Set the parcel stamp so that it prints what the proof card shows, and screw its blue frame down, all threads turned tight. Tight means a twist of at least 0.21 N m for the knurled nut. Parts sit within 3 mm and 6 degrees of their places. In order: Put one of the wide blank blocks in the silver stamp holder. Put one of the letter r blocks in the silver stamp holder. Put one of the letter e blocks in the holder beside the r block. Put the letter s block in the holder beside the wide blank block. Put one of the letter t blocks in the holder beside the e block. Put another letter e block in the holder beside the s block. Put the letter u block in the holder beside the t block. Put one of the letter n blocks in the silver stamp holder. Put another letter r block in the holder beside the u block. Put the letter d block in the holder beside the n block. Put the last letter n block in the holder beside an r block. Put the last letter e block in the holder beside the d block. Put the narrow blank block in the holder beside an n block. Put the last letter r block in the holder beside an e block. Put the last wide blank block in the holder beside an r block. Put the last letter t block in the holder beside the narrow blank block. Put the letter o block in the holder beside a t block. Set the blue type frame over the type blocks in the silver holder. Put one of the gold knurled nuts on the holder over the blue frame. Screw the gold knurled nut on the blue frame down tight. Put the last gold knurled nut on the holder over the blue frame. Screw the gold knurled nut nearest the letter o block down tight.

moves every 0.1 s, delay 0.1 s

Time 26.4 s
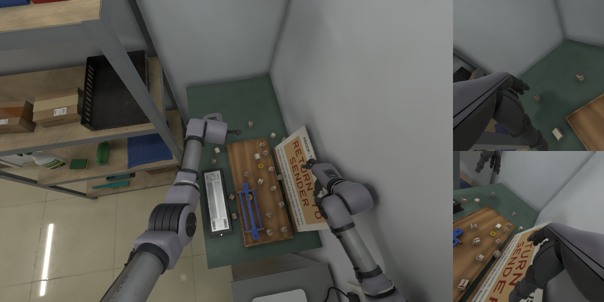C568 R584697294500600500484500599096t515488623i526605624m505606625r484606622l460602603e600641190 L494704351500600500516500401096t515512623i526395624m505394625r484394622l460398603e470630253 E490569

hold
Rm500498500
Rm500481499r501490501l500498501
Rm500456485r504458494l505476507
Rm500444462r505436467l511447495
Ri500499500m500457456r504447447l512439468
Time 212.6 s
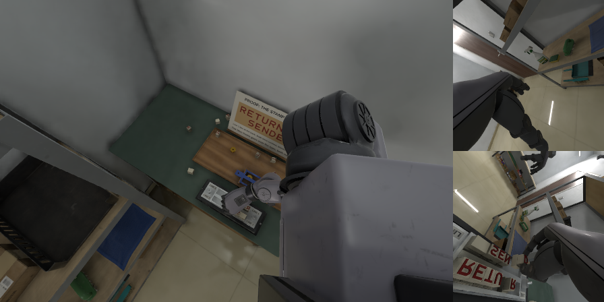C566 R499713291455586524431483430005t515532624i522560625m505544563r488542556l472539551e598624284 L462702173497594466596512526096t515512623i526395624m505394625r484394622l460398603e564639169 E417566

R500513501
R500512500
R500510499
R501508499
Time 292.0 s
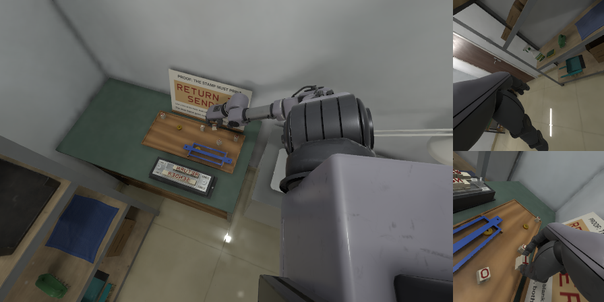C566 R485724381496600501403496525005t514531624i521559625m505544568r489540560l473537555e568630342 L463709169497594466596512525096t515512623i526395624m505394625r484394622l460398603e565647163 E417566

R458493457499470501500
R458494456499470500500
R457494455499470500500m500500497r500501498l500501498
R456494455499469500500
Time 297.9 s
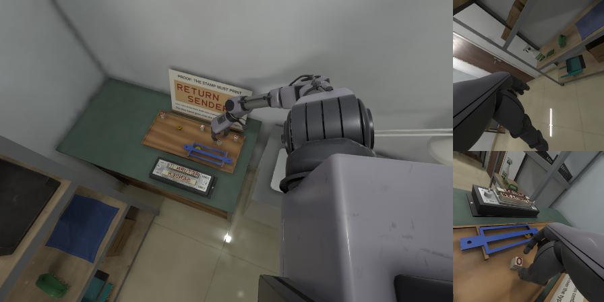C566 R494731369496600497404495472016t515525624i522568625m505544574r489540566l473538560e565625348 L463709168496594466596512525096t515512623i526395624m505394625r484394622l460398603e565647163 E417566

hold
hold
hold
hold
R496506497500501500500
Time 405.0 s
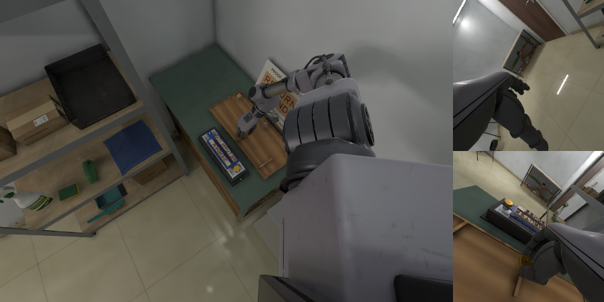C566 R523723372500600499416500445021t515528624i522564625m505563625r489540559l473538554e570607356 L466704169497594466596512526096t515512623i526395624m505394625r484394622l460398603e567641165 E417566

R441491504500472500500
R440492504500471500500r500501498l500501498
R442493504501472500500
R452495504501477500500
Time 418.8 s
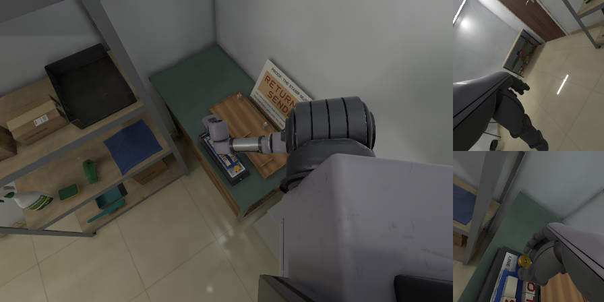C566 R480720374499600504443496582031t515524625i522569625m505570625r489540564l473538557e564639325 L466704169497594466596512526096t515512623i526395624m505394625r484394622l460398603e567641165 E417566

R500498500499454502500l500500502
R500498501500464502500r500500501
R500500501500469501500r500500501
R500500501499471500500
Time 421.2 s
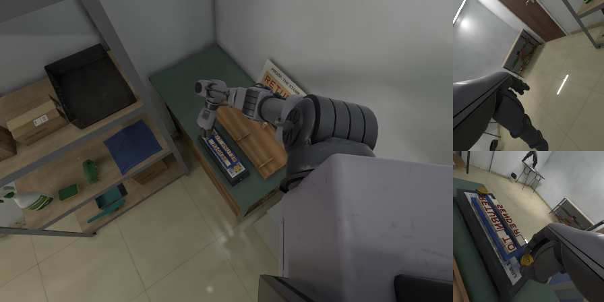C566 R480722375499600498449497414021t515530624i522566625m505566625r489540563l473538557e526628347 L465704169497594466596512526096t515512623i526395624m505394625r484394622l460398603e567641165 E417566

R501500497499549501500l500500498
R501501498500544501500r500500497l500500498
R501501498500541501500t502513496l500501498
R500501498500537501500r500501497l500501498
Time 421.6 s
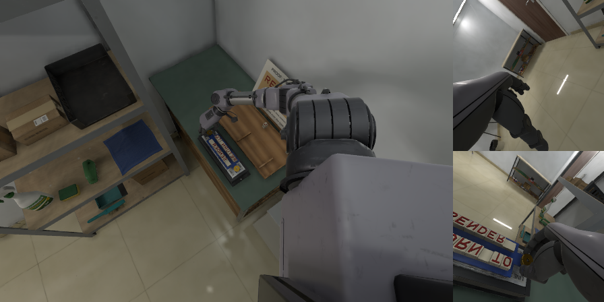C566 R480722374497600499404497472021t515530624i522565625m505566625r489540559l473538554e557624348 L465703169497594466596512526096t515512623i526395624m505394625r484394622l460398603e567641165 E417566

R500501499500532501500
R500500499500529501500r500501498l500501498
R500500499500528501500
R500500499500528501500
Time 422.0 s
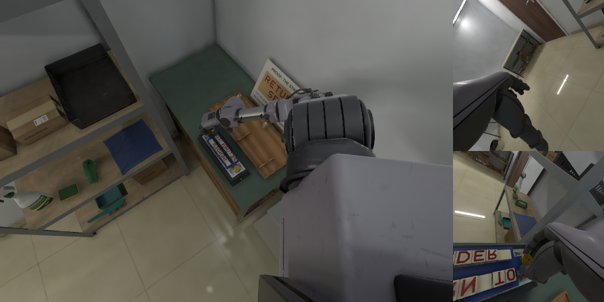C566 R480722374497600500401497511021t515530624i522565625m505566625r488541557l473539552e564627343 L465703169497594466596512526096t515512623i526395624m505394625r484394622l460398603e567641165 E417566

R500501499501528501500r500501499l500501499
R499500499501529501500
R498500499500530501500t507513496r500501499
R498501498500537501500
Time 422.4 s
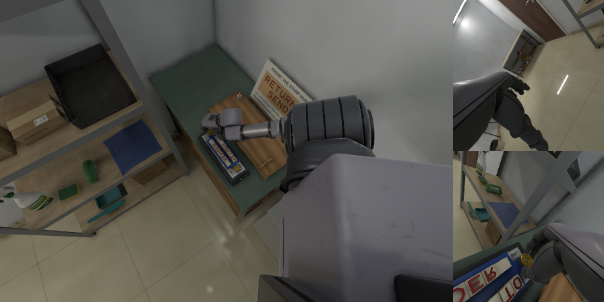C566 R480722374497600502413497549021t510530624i522566625m505564625r488542556l472540551e567634333 L465703169497594466596512526096t515512623i526395624m505394625r484394622l460398603e567641165 E417566

R498501498500549501500t510514497i499492498m500495498r500501500
R496500497500557501500
R493500496501558502500t507513497i499492498m500499500
R490499496501558502500m500499500
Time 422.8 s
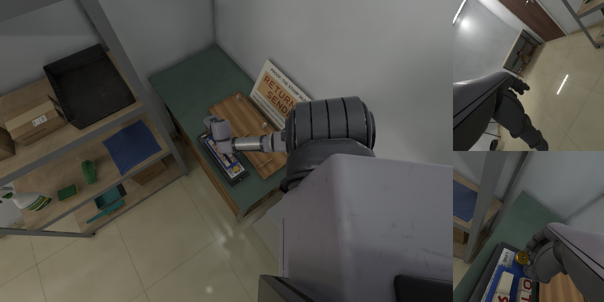C566 R482723375501600504467497594011t508536622i522565625m505559623r488543556l472540551e561641323 L466704169497594466596512526096t515512623i526395624m505394625r484394622l460398603e567641165 E417566

R489499496501560502500t508507498i500494499
R490499498501560502500m500499500
R490499500501559501500m500499500
R490498502500559501500t509504500i500495499
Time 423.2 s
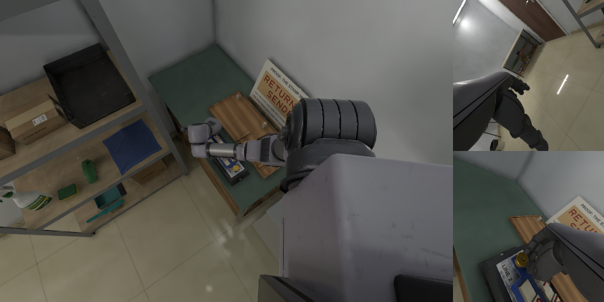C566 R482723374503600504550496586003t506542620i522562625m505558623r488543556l472540551e540647316 L466704168497594466596512526096t515512623i526395624m505394625r484394622l460398603e567641165 E417566

R491498503500560501500m500499500
R492498505501554500500i500495499m500498500
R493498505501542500500t509502501
R494498503501528500500t512505500
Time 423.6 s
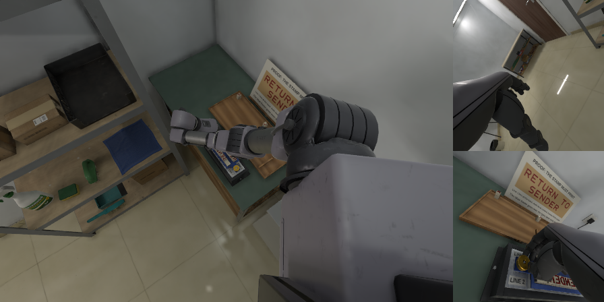C566 R482723374505600500598495518003t503542620i521559624m505561624r488543556l472540551e510640322 L466704169497594466596512526096t515512623i526395624m505394625r484394622l460398603e567641165 E417566

R494499503501514501500i500496499m500494499
Rt512505499m500497499
Ri499491498
hold
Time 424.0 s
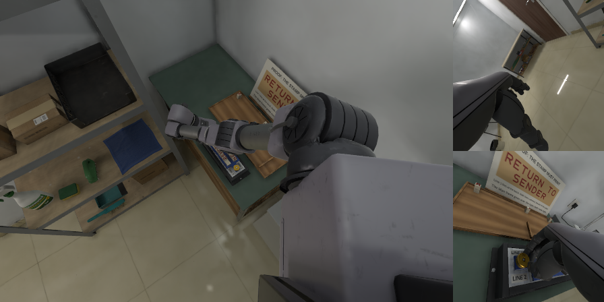C566 R481723373505600499600495506001t505543620i522562625m505556623r488543556l472540551e506638323 L466703168497594466596512526096t515512623i526395624m505394625r484394622l460398603e567641165 E417566

R498498507m500498500
R499498505
R499498504
R500499502
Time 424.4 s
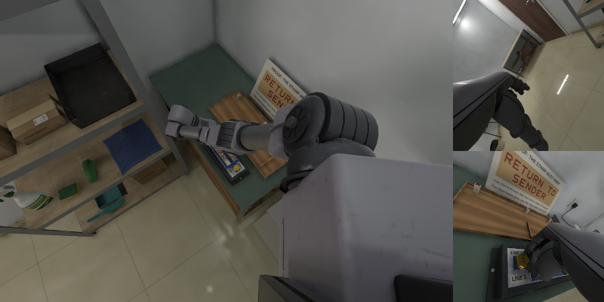C566 R481723373505600500600495506001t505542621i522561625m505554623r488543556l472540551e507638323 L466703168497594466596512526096t515512623i526395624m505394625r484394622l460398603e567641165 E417566

R500499501
R501499500
R501498499t508506499i499494498m500501500
R500496500t508497501i500500499m500508501r500498504l500499503
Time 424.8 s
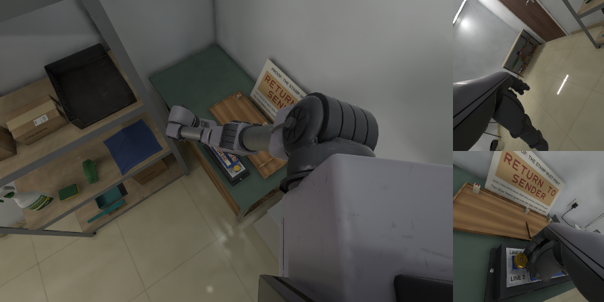C566 R481722372505600500600495507001t507541621i522560625m505553623r488543556l472540551e509639322 L465703169497594466596512526096t515512623i526395624m505394625r484394622l460398603e567641165 E417566

R500494501t507486503i501508500m500515503r500498507l501497506
R499492503t504483502i501511500m500516502r500499507l500499505
R499493506t505482502m500514502r500499506l500499505
R499497506t503487501r500499504l500500504
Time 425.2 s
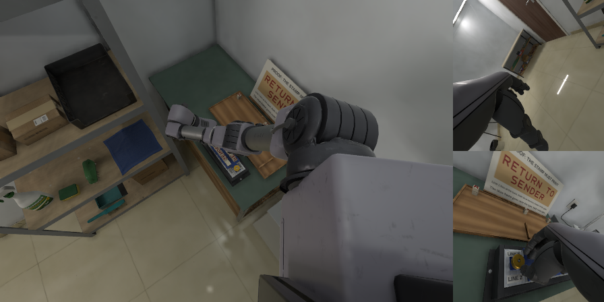C566 R481720372504600500600496506025t514528624i522568625m505567625r489541563l473538556e511640323 L465703169497594466596512526096t515512623i526395624m505394625r484394622l460398603e567641165 E417566

R497498506t501496500m500502500
R497498506t500501500m500499500
R498499505t499503500
hold
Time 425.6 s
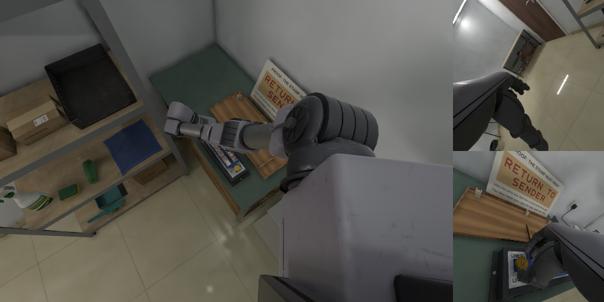C566 R480719375504600500600496506035t515521624i523571625m505571625r489540566l473538560e509639324 L465703169497594466596512526096t515512623i526395624m505394625r484394622l460398603e567641165 E417566

hold
Rt500501500
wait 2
R500506500t500501500
R500512500500498500500t500506499i500498500m500497499r500500499l500500499
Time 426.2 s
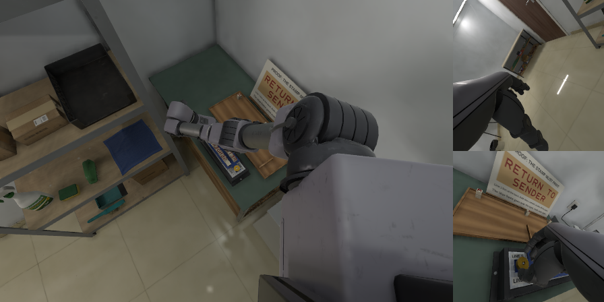C566 R480720375504600500600496506033t515523624i523571625m505571625r489540566l473538560e507638324 L466703169497594466596512526096t515512623i526395624m505394625r484394622l460398603e567641165 E417566

R500508499500487500500t500501500i500500501m500499500r500500501l500499500
R499500500500473500500t500503500i500499500m500499500r500499500
R501498499500459500500t500498500r500500501
R500497499500449500500
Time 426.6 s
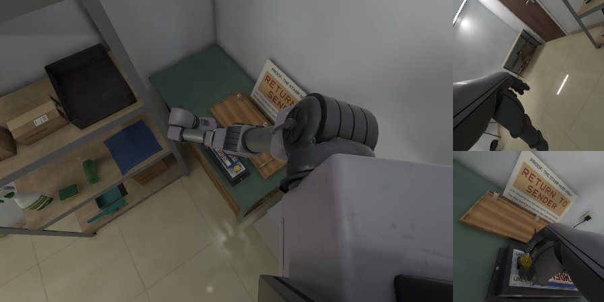C566 R480721375504600501594496533029t515526624i523570625m505569625r489540566l473537560e512641321 L466703169497594466596512526096t515512623i526395624m505394625r484394622l460398603e567641165 E417566

R501497498500443500500t500498500l500501500
R501498499500441500500
R500499499500441501500
R500499499500442501500
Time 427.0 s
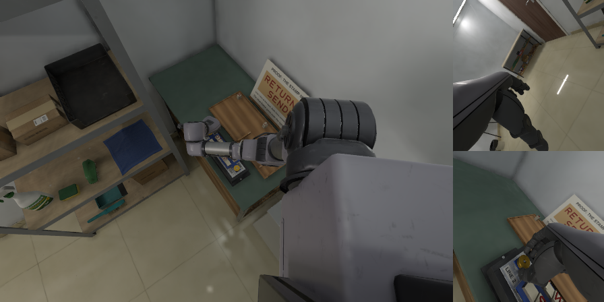C566 R480720375502600503528496596031t515524624i522569625m505569625r489540567l473538560e543647317 L465703169497594466596512526096t515512623i526395624m505394625r484394622l460398603e567641165 E417566

R500499499500441501500
R501500499500441501500
R501500500500442501500
R501500500499445502500
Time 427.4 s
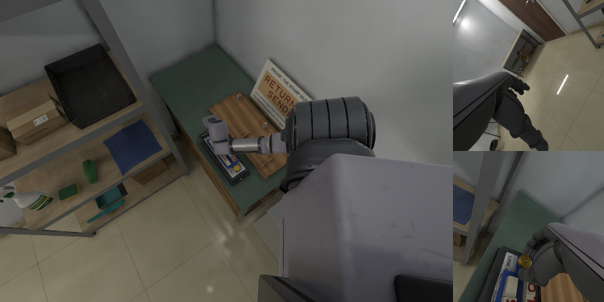C566 R480720374500600504453496588031t515524624i522569625m505569625r489540567l473538560e560642322 L465703169497594466596512526096t515512623i526395624m505394625r484394622l460398603e567641165 E417566

R500499501499455502500
R500498501499465501500
R500499501499469501500
R501500501500470500500
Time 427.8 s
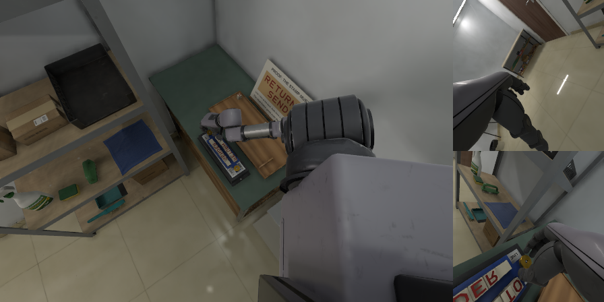C566 R480720374496600501408496538031t515524624i522569625m505569625r489540567l473538560e568631335 L465703169497594466596512526096t515512623i526395624m505394625r484394622l460398603e567641165 E417566

R501500501500472500500
R501500500500472500500
R501500501500473499500
R500500501499473499500
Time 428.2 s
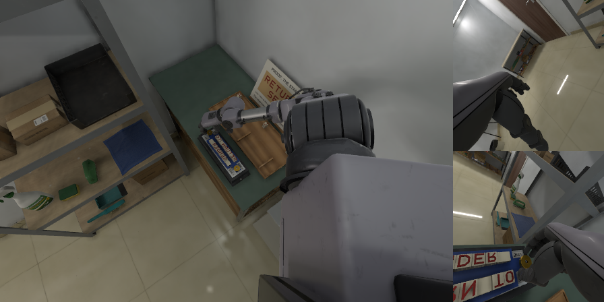C566 R481720374496600501400496503031t515524624i522569625m505569625r489540567l473538560e566626343 L465703169497594466596512526096t515512623i526395624m505394625r484394622l460398603e567641165 E417566

R499500500499469499500
R500500500499464500500
R500500500499461500500
R500502501499456500500
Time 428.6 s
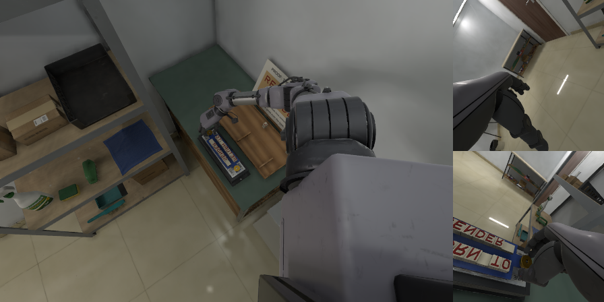C566 R481721374496600499410496456031t515524624i522569625m505569625r489540567l473538560e556623350 L465703169497594466596512526096t515512623i526395624m505394625r484394622l460398603e567641165 E417566

R500504501500451499500i500501500
R500503500499458499500t500503500i500497500m500497500
R500502498499471498500t500505500i500496500m500496500
R501502499499481498500m500496500
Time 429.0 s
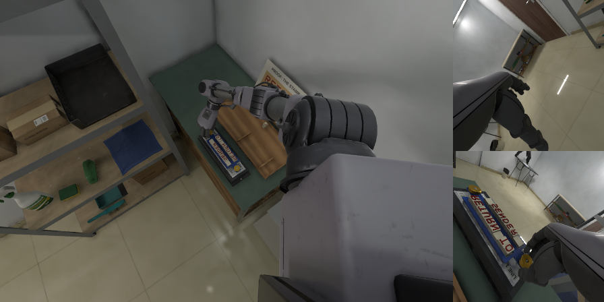C566 R480722375496600497453495412029t515525624i522569625m505568625r489540567l473538560e532627348 L465703169497594466596513526096t515512623i526395624m505394625r484394622l460398603e567641165 E417566

R502502500500485498500t500504500i500496500m500496500e445489494
R500500498500489498500t500499500i500496500m500501500e454486496
R501500497t500501500i500499500m500499500r500500499
R501501499500503499500t500508498i500499499m500498499r500500498l500500499e515507500
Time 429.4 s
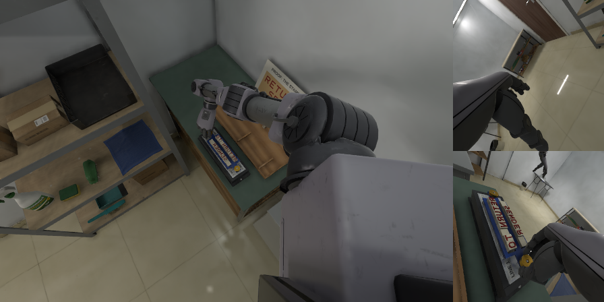C566 R481723374498600496470496405025t515526625i522564625m505566625r489540566l473538560e511624345 L465704169497594466596513526096t515512623i526395624m505394625r484394622l460398603e567641165 E417566

R501501499500510499500t501514497i500497499m500494498r500500497l500500497e542514502
R502501498500515499500t501511497m500495498r500500497
R501501498500518500500t502512497i500495499m500494498r500500497
R500501499500530501500t503513497m500493498r500500497l500500498
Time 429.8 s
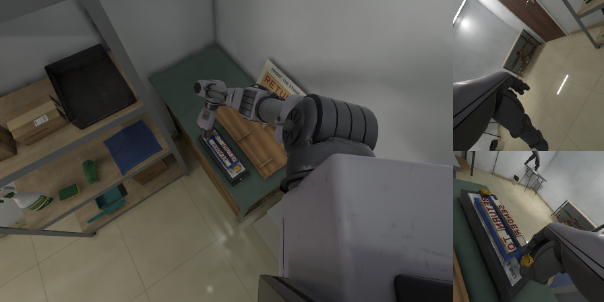C566 R481723374499600497456497410022t514528624i522564625m505566625r489540563l473538557e524628346 L465704169497594466596512526096t515512623i526395624m505394625r484394622l460398603e567641165 E417566

R500501499500545501500r500500497l500500498
R501501498500549501500r500500497l500500498
R501501498499546501500m500493497r500501497l500500498
R501501499500541500500
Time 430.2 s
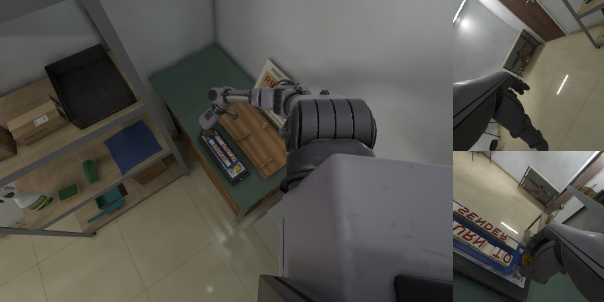C566 R481723374497600498412497453021t515529624i522564625m505566625r489540560l473538555e549626349 L465704169497594466596512526096t515512623i526395624m505394625r484394622l460398603e567641165 E417566

R500501499500537500500r500501498l500501498
R500501499500532501500
R500500500501528501500m500491497r500501498l500501498
R500500500501528501500
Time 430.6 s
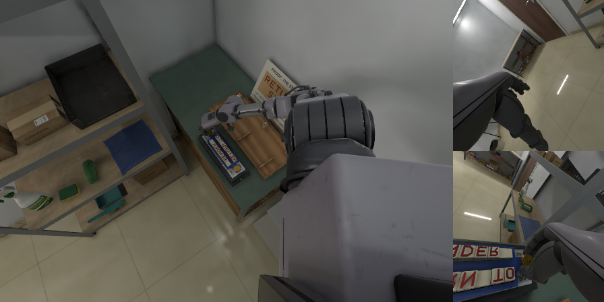C566 R480723374497600499400497501022t514529624i522564625m505568626r488541557l473539553e562626345 L465704169497594466596512526096t515512623i526395624m505394625r484394622l460398603e567641165 E417566

R500501500501529501500t503513496m500491497r500501499l500501498
R500501500501529501500
R499501499500529501500
R499500499500531501500
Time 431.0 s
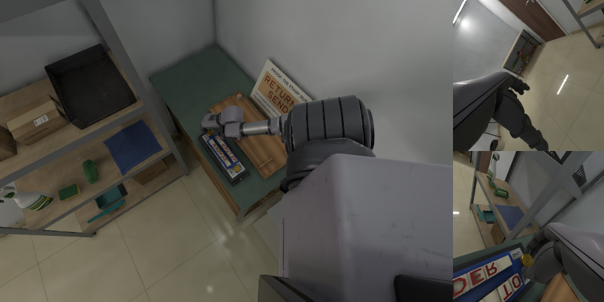C566 R480723374497600502409496541022t510530624i522566625m505566626r488542556l472540551e567633334 L465704169497594466596512526096t515512623i526395624m505394625r484394622l460398603e567641165 E417566

R499501499500537500500t508513497i499492498m500494498
R498501499500548500500
R496501498501557501500t511511497i499489497m500498499
R494500497501561501500t508512497i499490498m500496499
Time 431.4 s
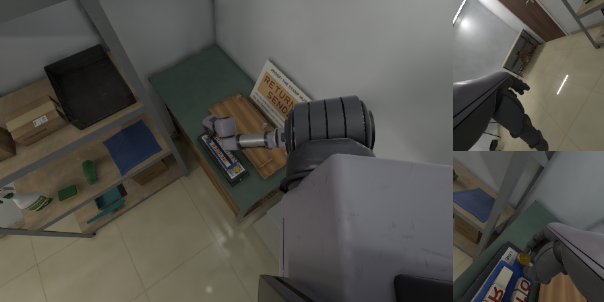C566 R482723375499600503448497585016t507533623i522567625m505561624r488542556l472540551e564639326 L466704169497594466596512526096t515512623i526395624m505394625r484394622l460398603e567641165 E417566

R492500496500560501500m500496499
R490500496500559501500
R491500499501559501500t508507499
R491500500501559501500i499493498m500499500
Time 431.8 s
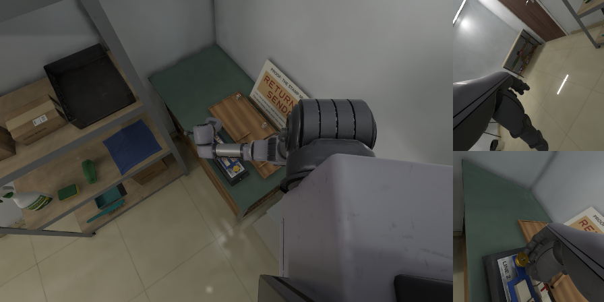C566 R482723374502600503542496591007t506539621i522563625m505557623r488542556l472540551e539647316 L466704168497594466596512526096t515512623i526395624m505394625r484394622l460398603e567641165 E417566

R492500501501560500500m500499500
R492499503501558500500t510504500i499493498m500498500
R493498504501553500500
R493498504500542500500t511503501
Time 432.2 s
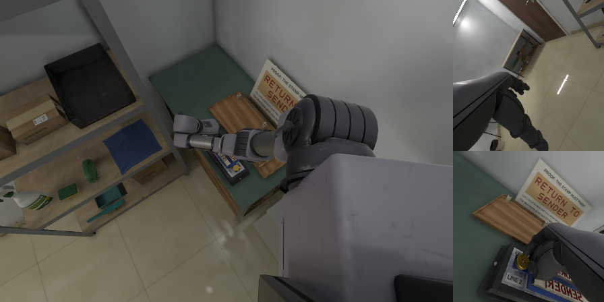C566 R482723374504600502592496538003t503542620i522559624m505560624r488542556l472540551e519644319 L466704168497594466596512526096t515512623i526395624m505394625r484394622l460398603e567641165 E417566

R494499502500528500500t514505500
R493500500500514501500
Rt517505501i500497500m500492498
hold
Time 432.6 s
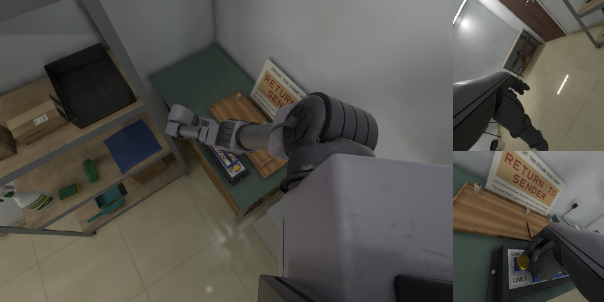C566 R481723373505600499600495506000t503544619i522561625m505556623r488542556l472540551e506638323 L466704168497594466596512526096t515512623i526395624m505394625r484394622l460398603e567641165 E417566

R497499506
Rt512505500i499492498m500496499
hold
R497499506
R498499504
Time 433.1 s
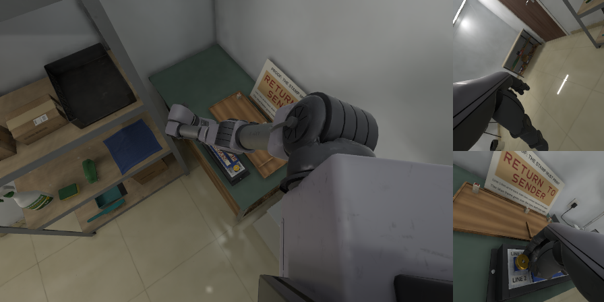C566 R481723373505600499600495505000t503544620i522560625m505555624r488542556l472540551e505638323 L466704168497594466596512526096t515512623i526395624m505394625r484394622l460398603e567641165 E417566

R499500502t512506499i499491497m500495498
R500500501
R501500500
R501500499
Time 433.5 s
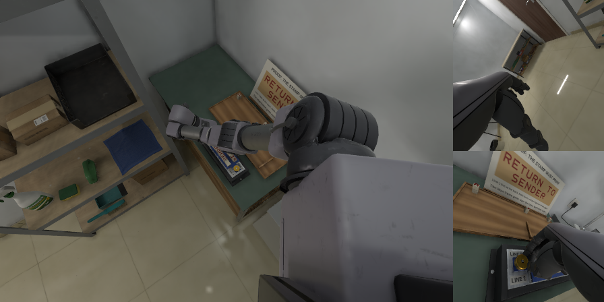C566 R482723373504600500600496506000t505543621i522559625m505554624r488542556l472540551e508639323 L465704169497594466596512526096t515512623i526395624m505394625r484394622l460398603e567641165 E417566

R501499498t510505499i499494498m500499499l500500501
R501497498t509496501i500501499m500506500r500499504l500499504
R500495500t507485502i501509500m500514501r500497507l500499506
R499493503t506481502i501513500m500516502r500499506l500499506
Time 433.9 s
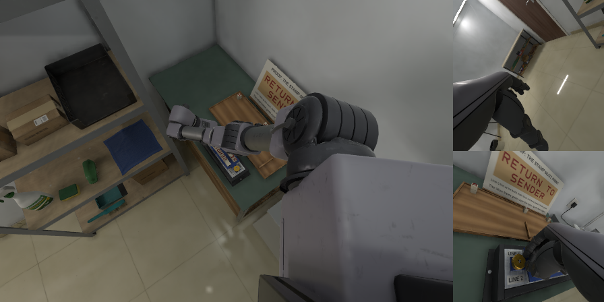C566 R482722371504600500600496506000t510541622i521558624m505555623r488542558l473539553e510640323 L465704168497594466596512526096t515512623i526395624m505394625r484394622l460398603e567641165 E417566

R498494505t505480503i501511501m500516503r500499506l500499505
R498497505t504485502m500511502r500500504
R497498505t501495501m500503501l500499502
R496498506t500501500m500499500
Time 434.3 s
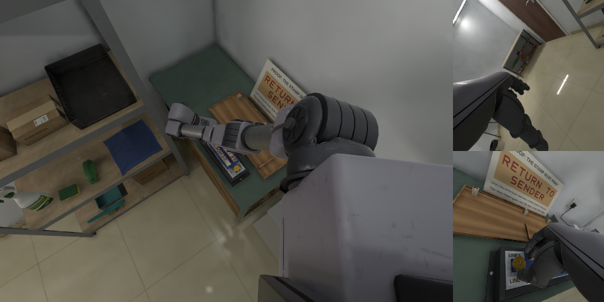C566 R481720373504600500600496505037t516520625i523570625m505573626r489540565l473538559e511640323 L465704169497594466596512526096t515512623i526395624m505394625r484394622l460398603e567641165 E417566

R497499505
Rt499503500
hold
hold
hold
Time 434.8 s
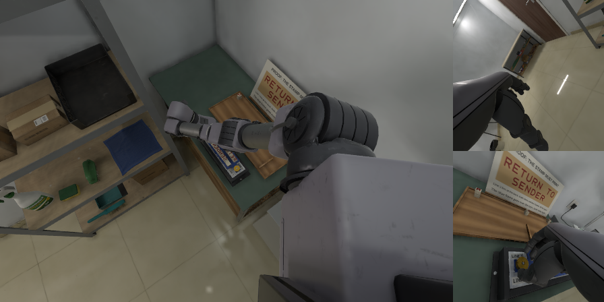C566 R480719375504600500600496505033t515523625i523570625m505571626r489540566l473537559e508638324 L465704169497594466596512526096t515512623i526395624m505394625r484394622l460398603e567641165 E417566

hold
R500506500t500501500i500499500m500499500
R500512500500498500500
R499508499500487500500
R499501499500474500500
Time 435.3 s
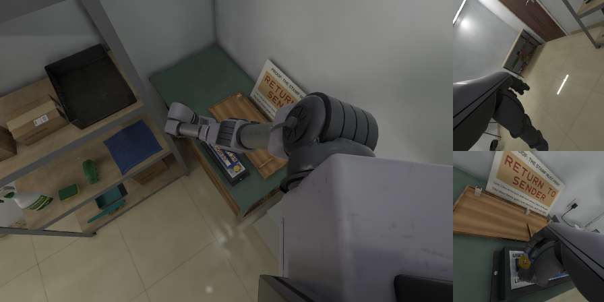C566 R480722375504600500600496506032t515524625i523570625m505570626r489540566l473537559e506637323 L465704169497594466596512526096t515512623i526395624m505394625r484394622l460398603e567641165 E417566

R501498499500460500500
R500497499500448500500
R501497499500442500500
R500497499500441501500
